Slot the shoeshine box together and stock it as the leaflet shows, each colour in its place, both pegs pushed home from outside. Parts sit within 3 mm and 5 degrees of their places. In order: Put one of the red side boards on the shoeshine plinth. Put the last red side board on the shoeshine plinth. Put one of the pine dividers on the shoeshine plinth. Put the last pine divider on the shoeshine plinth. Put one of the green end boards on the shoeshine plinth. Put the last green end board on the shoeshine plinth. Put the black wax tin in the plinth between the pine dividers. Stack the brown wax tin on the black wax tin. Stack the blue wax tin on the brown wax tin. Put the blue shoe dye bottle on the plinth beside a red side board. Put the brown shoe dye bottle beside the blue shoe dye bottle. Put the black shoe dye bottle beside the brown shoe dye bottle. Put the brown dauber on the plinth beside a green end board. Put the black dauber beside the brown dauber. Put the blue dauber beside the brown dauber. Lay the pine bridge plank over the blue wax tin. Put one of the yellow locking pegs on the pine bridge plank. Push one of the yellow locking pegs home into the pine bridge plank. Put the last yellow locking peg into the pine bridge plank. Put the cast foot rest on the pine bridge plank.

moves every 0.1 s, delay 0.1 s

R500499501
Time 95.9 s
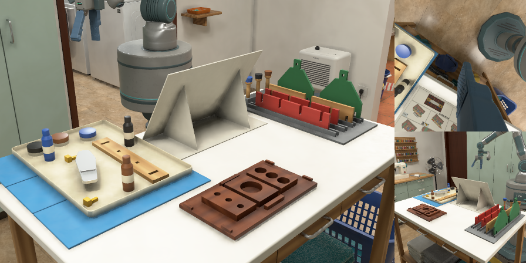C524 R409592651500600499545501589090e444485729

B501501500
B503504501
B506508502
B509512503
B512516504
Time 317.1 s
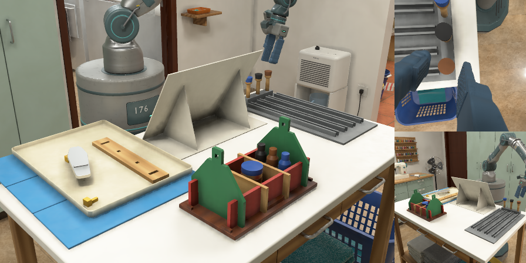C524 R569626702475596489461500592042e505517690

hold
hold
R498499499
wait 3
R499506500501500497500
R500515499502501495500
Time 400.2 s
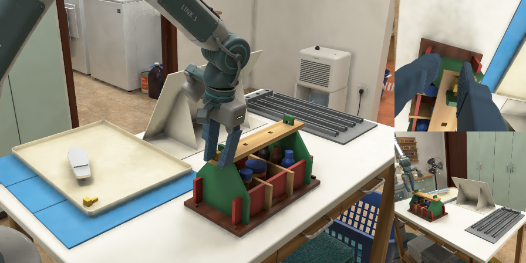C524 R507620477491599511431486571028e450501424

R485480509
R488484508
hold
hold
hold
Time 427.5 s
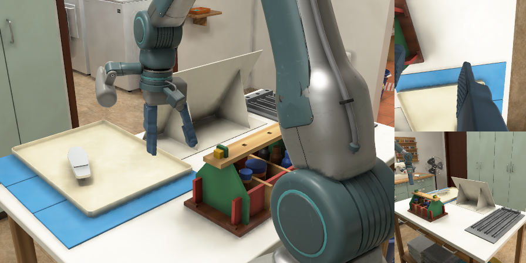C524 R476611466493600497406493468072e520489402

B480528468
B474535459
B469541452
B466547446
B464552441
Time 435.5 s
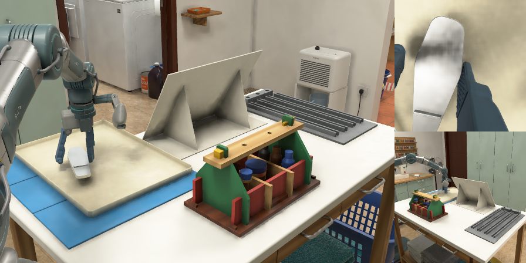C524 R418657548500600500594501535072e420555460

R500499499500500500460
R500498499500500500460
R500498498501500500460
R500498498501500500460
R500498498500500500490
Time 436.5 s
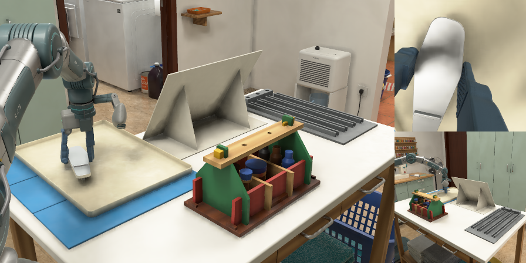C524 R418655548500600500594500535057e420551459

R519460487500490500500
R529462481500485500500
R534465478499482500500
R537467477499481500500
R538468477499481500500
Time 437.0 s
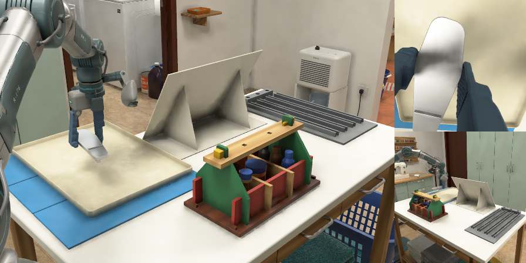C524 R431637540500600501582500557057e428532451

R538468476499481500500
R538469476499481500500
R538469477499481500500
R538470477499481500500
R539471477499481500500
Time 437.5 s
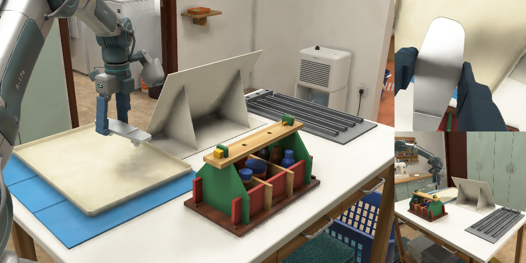C524 R452621529500600501557500582057e437519441

R540472477499480500500
R540474477500480500500
R541476476500481500500
R542478476499481500500
R543481477499481500500
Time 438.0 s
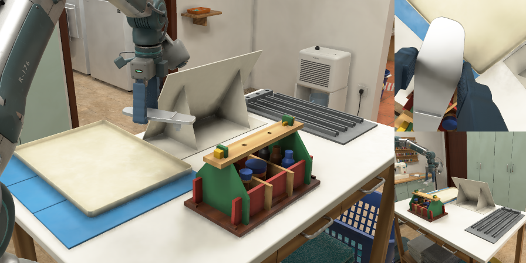C524 R474609517499600501524500597057e446511431

R542486478500481499500
R541489479500481499500
R538492480500481500500
R536496481499481500500
R535499481499481499500
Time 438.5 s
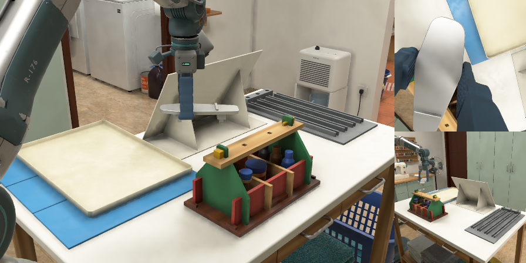C524 R497603506499600500484500599057e455510426

R534501482500481499500
R532502483500481500500
R531503483500481500500
R530505484500480499500
R530506484500481499500
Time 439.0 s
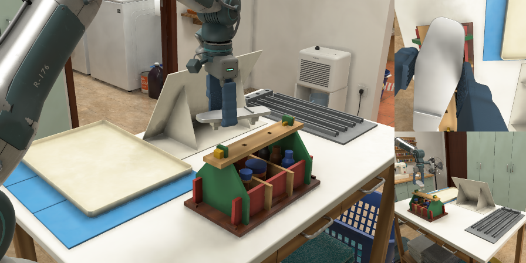C524 R513606499499600500453500588057e464512423

R527508485500482500500
R524511487500484500500
R515517491500490499500
R507519495500495499500
R501513497
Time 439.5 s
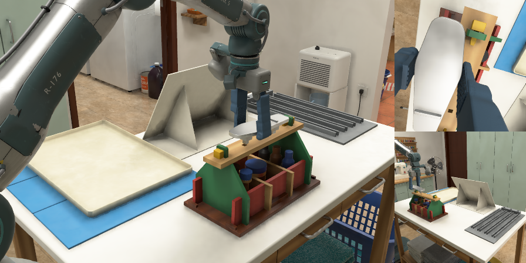C524 R525613493500600500431500572057e470516423

hold
hold
hold
R500497514501500498500
R500498528502499496500
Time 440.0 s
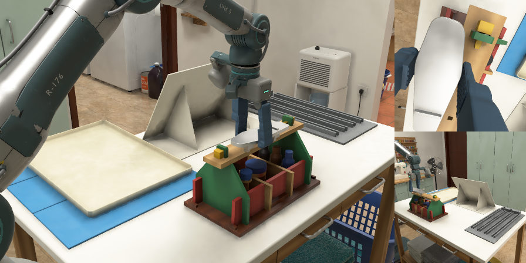C524 R526616493500600500430500572057e470517424

R500500533
R500501529
R500501518
R499500508
R499499502
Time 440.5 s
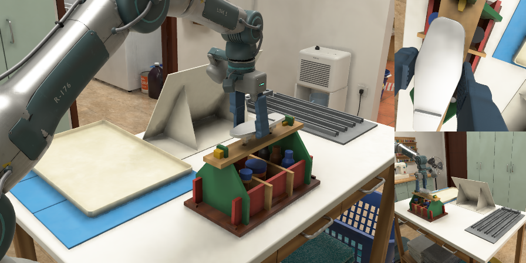C524 R526617508503600501430501571057e471526432

R500499499
R500500498
R500501498
R500501498
R500502498
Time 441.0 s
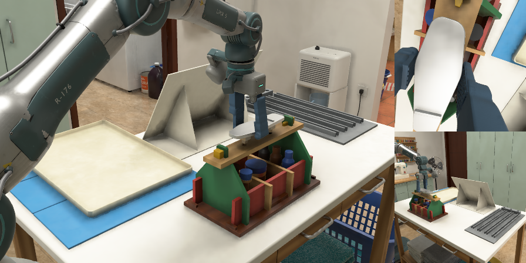C524 R525618508503600501430501571057e471526432

R500502498
R500502499
R501501500
R501500500
R501501499
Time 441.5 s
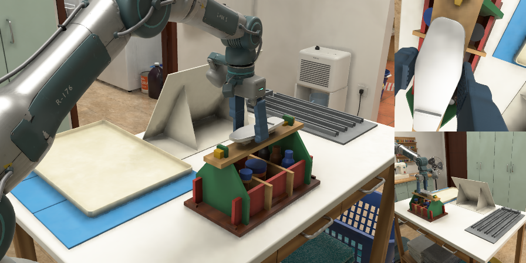C524 R526620508503600501430501571057e471528433

R500501499
hold
hold
hold
R499499498
R499499498500500500514
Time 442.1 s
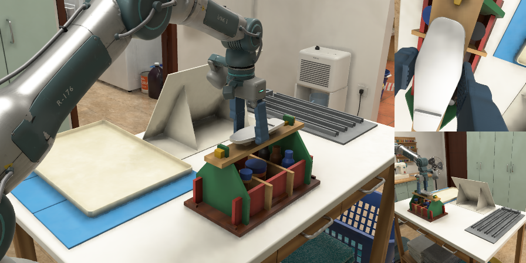C524 R526621508503600502430501571057e471528433

R499499498500500500509
hold
hold
hold
R499497499
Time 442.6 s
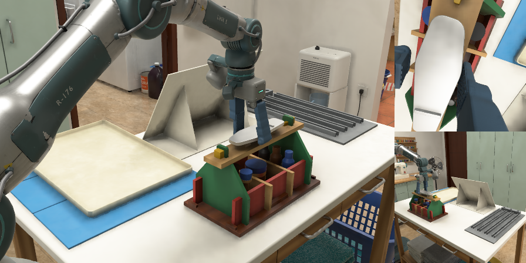C524 R526621508503600501430501571066e471528433

R498493499500500500524
R498482499
R498470498
R494458494
R488454488
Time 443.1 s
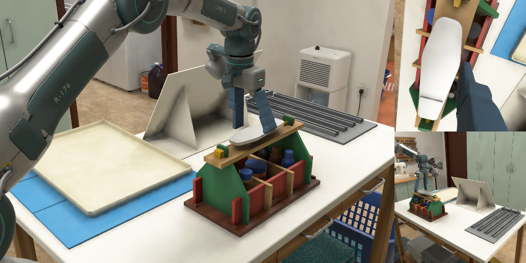C524 R524610508503600501430501571090e469523431

R476464477
R466481467
R460494462
R459500462
R458503462
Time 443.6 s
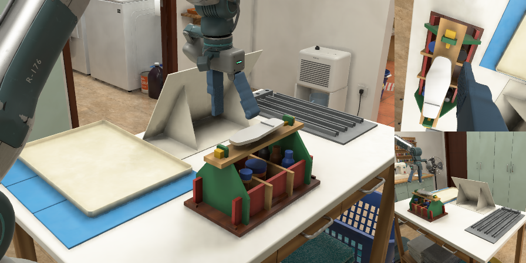C524 R505601490504600502430501571090e456503416

R458503461
R458503461
R460503462
R468502469
R476501477
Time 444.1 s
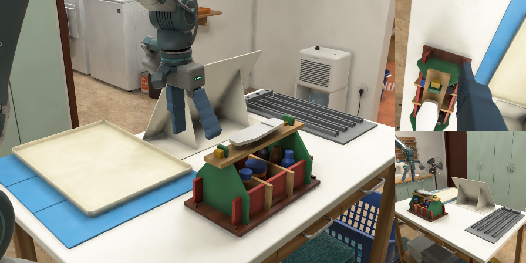C524 R487603473504600502430501571090e444490401

R487500488
hold
R500499499
hold
hold
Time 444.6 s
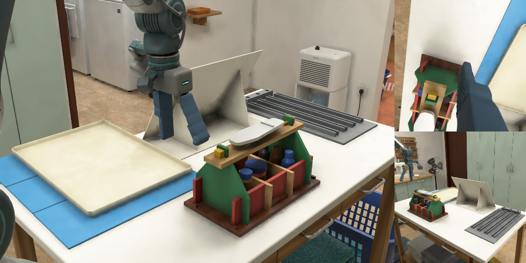C524 R484604470503600501430501571090e442489399

hold
hold
hold
hold
hold
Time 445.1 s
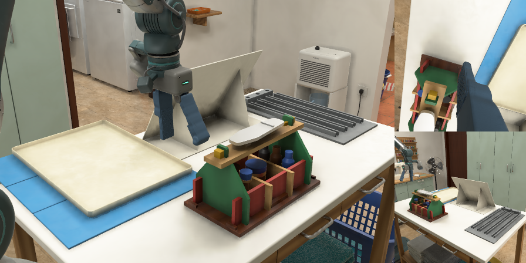C524 R484603470503600501430501571090e442489399

hold
hold
hold
hold
hold
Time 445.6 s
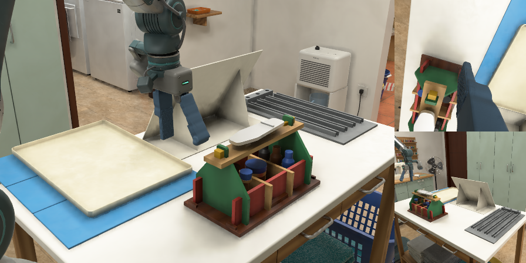C524 R484603470503600501430501571090e442489399

done
